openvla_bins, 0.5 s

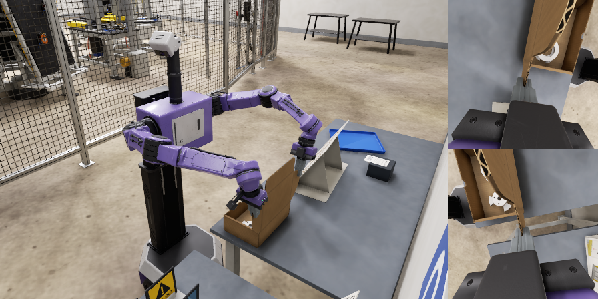R 110 223 1158, 18 72 67, 78 31 -54, 2. L 315 99 1390, -20 95 24, -80 -30 52, 4. Base. Camera 1733, 0 -88 -47

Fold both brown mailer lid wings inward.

127 127 129 128 136 132 0 126 128 129 129 122 125 0 128 128 128
